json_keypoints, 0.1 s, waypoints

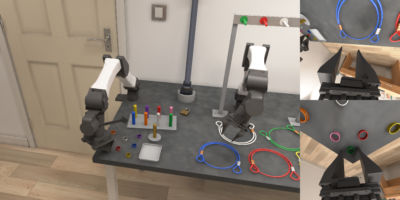R 509 -307 14, 8 -5 -100, 53 85 0, 44. L 471 196 126, 22 -44 -87, 46 83 -30, 44. Camera 1351 49 797, -84 -16 -52, -19 98 0
{"right": {"points": [499.5, -301.1, 133.6, 492.5, -334.4, 14.1, 526.4, -280.1, 14.2]}, "left": {"points": [444.5, 248.3, 230.9, 486.3, 222.5, 116.8, 456.7, 169.1, 136.0]}}

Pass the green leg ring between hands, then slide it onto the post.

{"right": {"points": [499.6, -301.1, 134.2, 499.5, -322.9, 14.8, 519.1, -291.6, 14.8]}, "left": {"points": [444.1, 248.4, 231.1, 485.5, 223.2, 116.8, 456.4, 169.6, 135.9]}}
